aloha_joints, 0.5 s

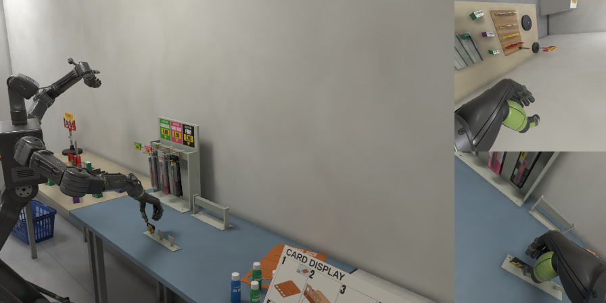R joints 64 68 -85 107 51 -42 39, 489 -296 82, 0 0 -100, 97 25 0, 23, tips 15 28 124, 21 65 126, 4 66 125, -12 66 122, -27 69 109. L joints 135 61 -96 96 40 -115 -151, 458 532 647, 71 69 15, 30 -48 83, 28, tips 15 -25 124, 21 -68 125, 4 -68 125, -13 -69 121, -27 -70 110. Torso joints 444. Base. Camera -7 -2064 863, 43 86 -26, 89 -45 -1
[2.356, 1.073, -1.667, 1.677, 0.691, -2.003, -2.630, 0.29, 0.015, -0.025, 0.124, 0.021, -0.068, 0.125, 0.004, -0.068, 0.125, -0.013, -0.069, 0.121, -0.027, -0.070, 0.110, 1.109, 1.182, -1.485, 1.860, 0.899, -0.741, 0.678, 0.24, 0.015, 0.028, 0.124, 0.021, 0.065, 0.126, 0.004, 0.066, 0.125, -0.012, 0.066, 0.122, -0.027, 0.069, 0.109, 0.444, 0.000, 0.000, 0.000]

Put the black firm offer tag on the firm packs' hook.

[2.356, 1.073, -1.667, 1.678, 0.691, -2.003, -2.630, 0.29, 0.015, -0.025, 0.124, 0.021, -0.069, 0.125, 0.004, -0.068, 0.125, -0.013, -0.069, 0.121, -0.027, -0.071, 0.110, 1.042, 1.153, -1.492, 1.817, 0.804, -0.684, 0.727, 0.26, 0.015, 0.026, 0.125, 0.021, 0.067, 0.126, 0.004, 0.067, 0.125, -0.012, 0.067, 0.122, -0.027, 0.070, 0.109, 0.444, 0.000, 0.000, 0.000]
